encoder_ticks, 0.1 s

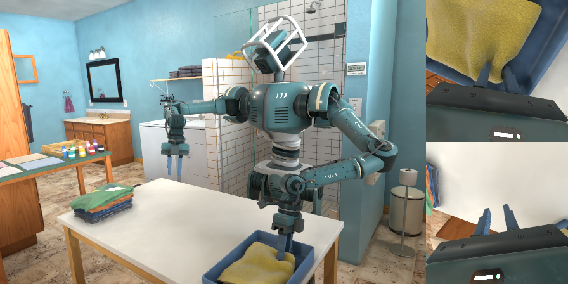R joints 86 62 -92 114 78 -80 13, 447 -265 1029, 18 1 -98, -64 76 -11, 28. L joints 50 47 -71 93 50 -68 137, 518 254 875, 31 0 -95, -95 0 -31, 29. Torso joints 494. Base. Camera 1231 593 1382, -76 -62 -20, -62 78 -5
3024,2750,1005,3350,2935,1143,2201,28,2620,2583,1246,3105,2616,1273,3607,29,494,0,0,2048

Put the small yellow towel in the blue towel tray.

3024,2750,1005,3350,2935,1143,2201,28,2622,2578,1247,3096,2618,1274,3602,26,494,0,0,2048
